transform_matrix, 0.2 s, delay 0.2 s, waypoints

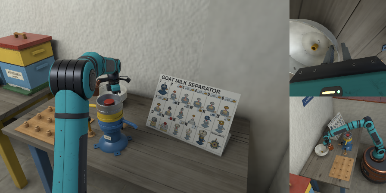R 826 280 62, 0 0 -100, -72 -69 0, 24. Camera -103 -332 724, 79 35 -50, 41 -91 0
matrix: 0.694 -0.720 -0.001 0.826 -0.720 -0.694 -0.002 0.280 0.001 0.003 -1.000 0.062; gripper: 0.024

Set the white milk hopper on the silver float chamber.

matrix: 0.691 -0.723 -0.001 0.826 -0.723 -0.691 -0.001 0.280 0.000 0.002 -1.000 0.064; gripper: 0.000
